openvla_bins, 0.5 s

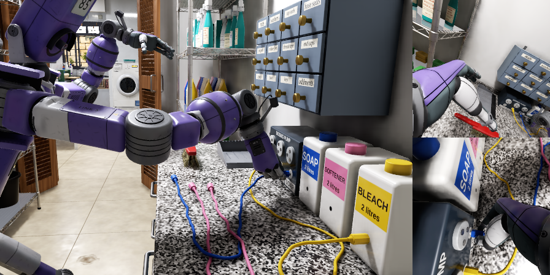R 207 98 906, 55 57 61, 0 73 -68, 5, tips 13 31 123, 16 57 125, 7 45 63, -10 43 56. L -181 -327 1256, 52 65 -55, -80 14 -59, 96, tips 15 12 123, 21 -106 124, 4 -106 125, -13 -107 122. Base. Camera 338, 2 -98 -21

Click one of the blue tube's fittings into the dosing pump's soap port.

112 128 129 127 142 128 21 121 106 136 124 152 139 128 128 128 128 128 128 128 128 128 128 128 128 255 128 128 128 128 128 128 128 128 128 128 128 128 128 128 128
